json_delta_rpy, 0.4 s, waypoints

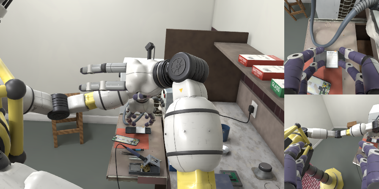R 492 -109 568, -20 90 -38, 94 6 -34, 202, tips 29 -117 235, 29 116 235, -29 116 235, -29 -116 235. L 961 402 85, 28 43 -86, 84 -55 0, 54, tips 29 40 234, 29 -40 234, -29 -39 234, -29 40 235. Camera 31 -970 920, 52 77 -37, 84 -55 4

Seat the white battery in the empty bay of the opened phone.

{"right": {"position": {"x": -0.1, "y": 0.1, "z": 0.1}}, "left": {"position": {"x": 3.8, "y": 1.7, "z": -27.8}, "rotation": {"roll": 0.4, "pitch": -0.4, "yaw": -0.9}, "index": {"index_x": 0.0, "index_y": -0.3, "index_z": 0.1}, "middle": {"middle_x": 0.0, "middle_y": -0.4, "middle_z": 0.1}, "ring": {"ring_x": 0.0, "ring_y": 0.3, "ring_z": -0.7}}}
